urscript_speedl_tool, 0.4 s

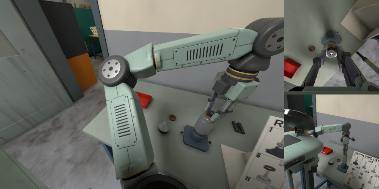R 272 276 243, 0 100 0, 21 0 -98, 33. Base. Camera 481, 0 62 78, 100 0 0

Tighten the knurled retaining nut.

speedl(in_tool([0.000, 0.000, 0.000, 0.00, 0.00, -1.93]), a=5)
rq_move(184)
set_base([0.000, 0.000, 0.000])
